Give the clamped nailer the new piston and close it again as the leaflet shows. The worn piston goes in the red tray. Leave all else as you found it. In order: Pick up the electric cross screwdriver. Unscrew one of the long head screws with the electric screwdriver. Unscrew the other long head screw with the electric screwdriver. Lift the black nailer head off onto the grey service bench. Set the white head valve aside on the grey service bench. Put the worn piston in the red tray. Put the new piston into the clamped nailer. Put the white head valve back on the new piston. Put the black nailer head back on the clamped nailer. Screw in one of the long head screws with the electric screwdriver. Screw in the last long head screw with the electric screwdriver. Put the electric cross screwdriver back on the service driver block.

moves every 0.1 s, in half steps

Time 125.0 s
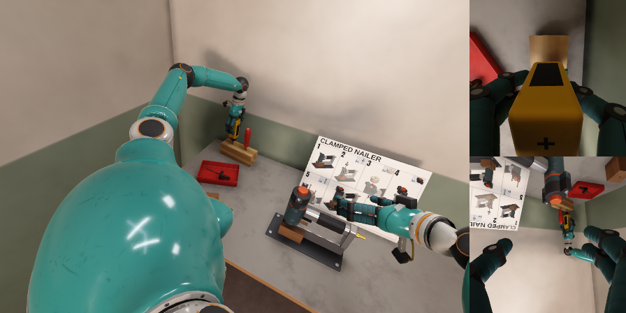C538 R586597340482552583402500478085t500448646i512550647m488549647e572596227 L513649498496600500557502582036t500527645i512473647m488475647e459571453

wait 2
Lt500488496i500511497m500510497
L500498500t500501500i500501500m500501500
Lt500501500i500498500m500498500
Lt500502500i500497500m500497500
Lt500502500i500496500m500496500
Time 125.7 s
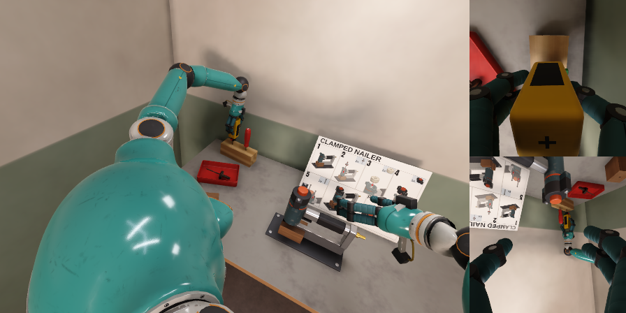C538 R586597340482552583402500478085t500448646i512550647m488549647e572596227 L513649498496600500557502582041t500530645i512471648m488473647e459571453

Lt500507500i500492500m500491500
Lt500509500i500492499m500490499
Lt500506500i500494499m500493499
L500488500t500505500i500496499m500495499
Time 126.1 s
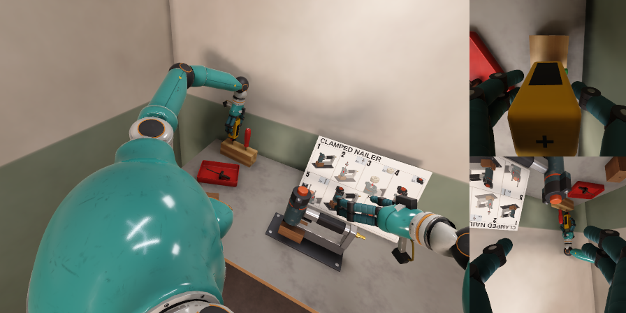C538 R586597340482552583402500478085t500448646i512550647m488549647e572596227 L513649498496600500557502582055t500536645i512464647m488465647e459571453

L500466500t500511500i500490500m500489500
L500434500t500513500i500487500m500487500
L500406500
L500394500
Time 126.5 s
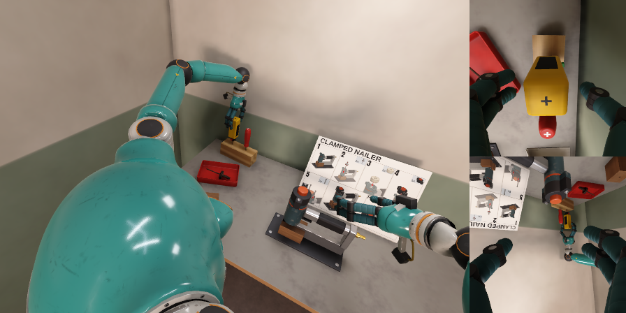C538 R586597340482552583402500478085t500448646i512550647m488549647e572596227 L513639498497600500558502582076t500547646i512454647m488454647e457568452

L500394498
L500410498
L500438500
L500466500
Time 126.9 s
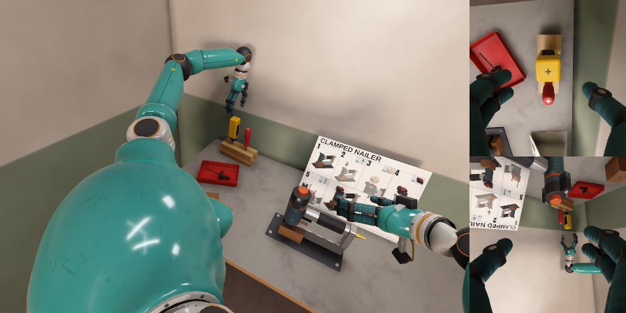C538 R586597340482552583402500478085t500448646i512550647m488549647e572596227 L513619498497600500558502582083t500551645i512450647m488450647e457563450

hold
hold
L500500500500498500500
L500500500
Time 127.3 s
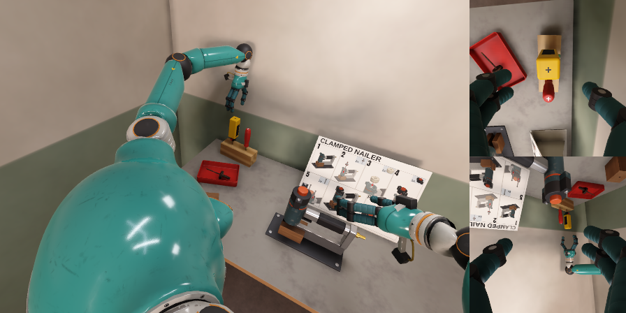C538 R586597340482552583402500478085t500448646i512550647m488549647e572596227 L513616498497600500558502582083t500551645i512450647m488450647e457563450

L500500500500500500500
hold
hold
hold
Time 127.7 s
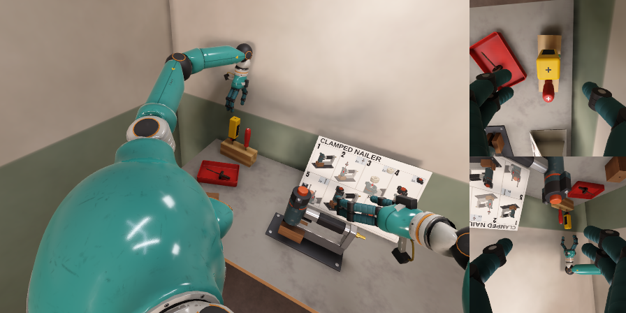C538 R586597340482552583402500478085t500448646i512550647m488549647e572596227 L513616498496600500557502582083t500551645i512450647m488450647e457563450

hold
hold
hold
hold
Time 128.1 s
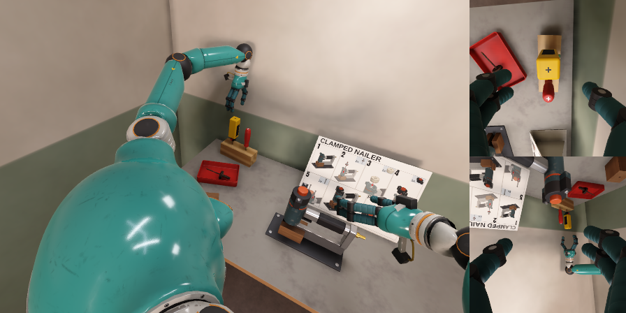C538 R586597340482552583402500478085t500448646i512550647m488549647e572596227 L513616498496600500557502582083t500551645i512450647m488450647e457563450

done
